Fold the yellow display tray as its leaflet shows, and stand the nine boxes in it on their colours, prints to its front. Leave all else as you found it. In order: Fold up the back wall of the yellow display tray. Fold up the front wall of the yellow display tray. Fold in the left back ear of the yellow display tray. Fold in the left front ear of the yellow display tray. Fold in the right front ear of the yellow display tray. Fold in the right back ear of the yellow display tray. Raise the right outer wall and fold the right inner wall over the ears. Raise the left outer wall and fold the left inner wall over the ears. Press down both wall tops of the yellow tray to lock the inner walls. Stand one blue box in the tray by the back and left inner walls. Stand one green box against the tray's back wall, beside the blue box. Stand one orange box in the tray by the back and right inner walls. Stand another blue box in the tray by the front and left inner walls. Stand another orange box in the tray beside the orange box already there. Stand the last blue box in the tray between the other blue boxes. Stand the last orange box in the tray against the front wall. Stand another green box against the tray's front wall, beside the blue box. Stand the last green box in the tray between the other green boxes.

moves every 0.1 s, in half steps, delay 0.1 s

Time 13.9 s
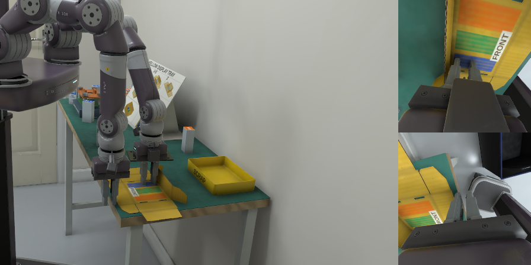C517 R450633506500600500407500463013e439507510 L471633544500600500407500462021e440520572

R512502502
R514502503500498500500
R515502504
R509500505
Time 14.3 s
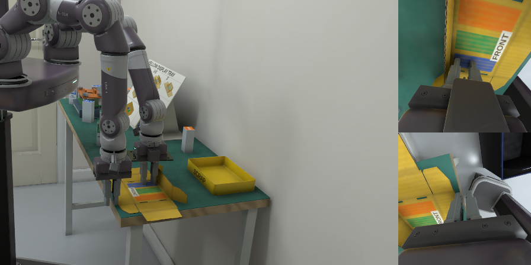C517 R451633507500600500408500462013e439507510 L471633544500600500407500462021e440520572

R508498503
R509492505
R509486505
R511480506
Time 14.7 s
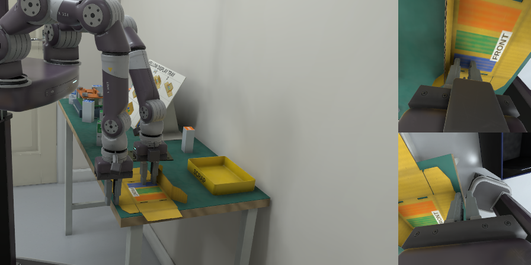C517 R452632507499600500408499461012e439507510 L471633544500600501408500462021e440520572

R514474507
R518470512
R521470513
R516480511
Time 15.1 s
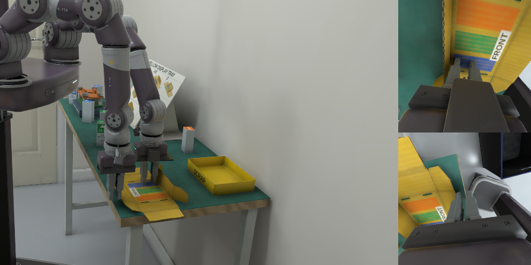C517 R454627507499600500408499462012e438502512 L472633544500600501408500462021e440520572

hold
hold
hold
R515492509
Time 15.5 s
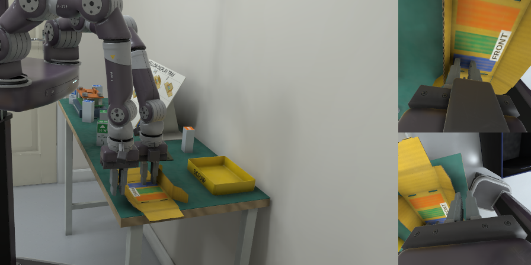C517 R455625508500600500408500461012e438500513 L472633544500600501408500462021e440520572

R526486515
R542492521
R550506524
R552518523
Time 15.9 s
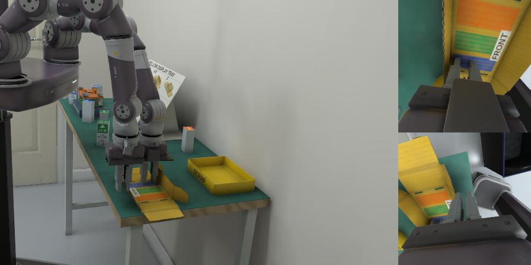C517 R459622510500600500408500461013e439499515 L472633544500600500408500462021e440520572

R548520521
R535526515
R524526511
R514528507
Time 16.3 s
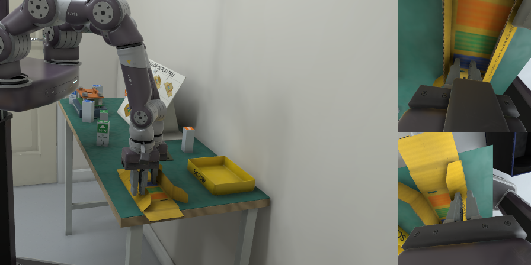C517 R468627514499600500408499461013e443506518 L472633544500600500408500462021e440520572

R511534504
R508532503
hold
hold
